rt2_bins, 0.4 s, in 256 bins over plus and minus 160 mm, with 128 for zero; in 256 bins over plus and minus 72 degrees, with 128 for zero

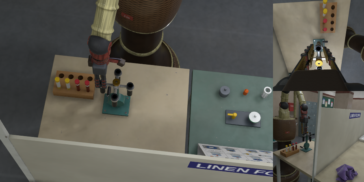R 590 83 244, 1 1 -100, -93 -36 -1, 36. Camera 1308 532 1908, -40 -16 -90, -45 89 4

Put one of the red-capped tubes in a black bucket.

0 123 95 140 128 128 128 185
